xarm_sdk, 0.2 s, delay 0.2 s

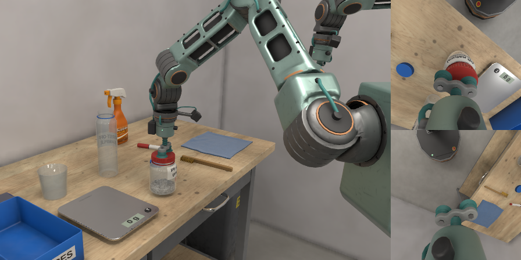R 464 32 1233, 1 7 -100, 0 100 7, 40. L 465 478 1018, 0 1 -100, -91 42 1, 0. Camera -448 586 1412, 92 -20 -33, -20 -98 4
right.set_servo_cartesian([463.9, 32.1, 1232.8, 176.0, 0.7, 180.0])
right.set_gripper_position(850)
left.set_servo_cartesian([465.1, 478.5, 1018.0, 179.7, 0.8, -115.1])
left.set_gripper_position(0)

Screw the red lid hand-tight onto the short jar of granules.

right.set_servo_cartesian([488.2, 80.6, 1175.1, 152.8, 4.1, 179.1])
left.set_servo_cartesian([516.9, 393.1, 1047.5, 180.3, 1.0, -85.9])
